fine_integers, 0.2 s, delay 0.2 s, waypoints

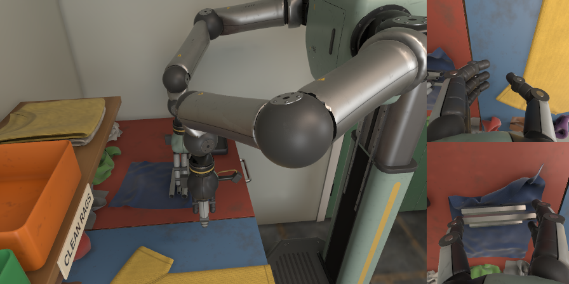R 519 -38 870, 0 2 -100, 5 100 2, 126, tips 0 -73 146, 23 67 149, 0 77 145, -23 66 149. L 471 210 906, 0 1 -100, 3 100 1, 30, tips 0 25 145, 23 -23 147, 0 -23 147, -23 -23 147. Base. Camera 477 799 1511, -5 -84 -54, -100 8 -3
51938,-3848,87025,-718,-31396,-345,12610,0,-7261,14587,2303,6729,14869,0,7693,14523,-2303,6646,14864,47073,21000,90633,412,31371,131,2963,0,2461,14515,2303,-2271,14658,0,-2272,14653,-2303,-2265,14658,0,0,0

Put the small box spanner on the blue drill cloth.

56923,-4232,86025,-187,-31417,-342,11699,0,-6503,14832,2303,6722,14868,0,6356,14992,-2303,6655,14857,47073,20930,90648,309,31265,7,3035,0,2477,14510,2303,-2265,14652,0,-2344,14648,-2303,-2309,14653,-36,0,0
